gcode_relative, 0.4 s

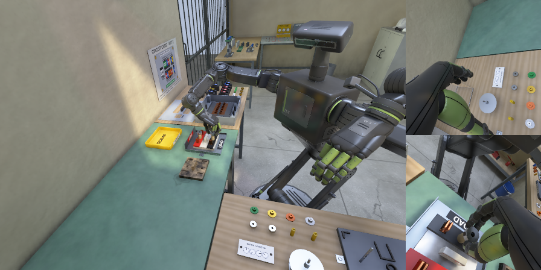R 422 -230 930, 1 0 -100, -83 56 -1, 22, tips 14 29 124, 24 65 125, 6 67 125, -10 40 61, -21 40 55. L 337 373 1172, 0 0 -100, -100 0 0, 96, tips 15 12 123, 21 -106 124, 4 -106 125, -13 -107 122, -28 -104 102. Base. Camera 740 587 1537, -25 -78 -58, -93 36 -8

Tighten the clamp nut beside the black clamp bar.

T1 G91 G1 X-1.1 Y0.1 Z0.1 A0.2 B0.0 C-44.6 S6.9
T1 M100 (middle) 0.1 -1.5 -0.6
T1 M100 (ring) 0.2 1.6 -2.3
T1 M100 (little) -0.3 1.2 -2.7
T2 G91 G1 X-0.1 Y-0.3 Z0.1
